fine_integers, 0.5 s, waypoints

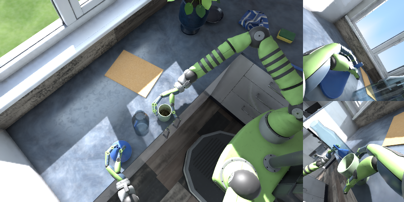R 529 202 42, -57 75 -34, 80 61 0, 87, tips 15 -13 144, 23 88 144, 6 89 144. L 560 497 90, 54 -84 0, -84 -54 0, 22, tips 15 -22 147, 23 -59 144, 6 -58 144. Camera 331 520 1138, 26 -27 -93, -71 -71 1
52888,20249,4152,-8749,-17646,-6128,8666,1491,-1295,14411,2298,8800,14374,599,8942,14384,56046,49668,8986,16229,-8812,16154,2229,1488,-2160,14659,2302,-5939,14362,584,-5839,14360

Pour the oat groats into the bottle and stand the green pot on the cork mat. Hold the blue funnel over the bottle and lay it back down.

52866,20203,4147,-8753,-17642,-6127,6794,1480,-343,14555,2219,8000,14286,600,8668,14373,56087,49663,9023,16228,-8813,16149,1312,1481,-2799,14657,2317,-5450,14294,611,-5391,14319
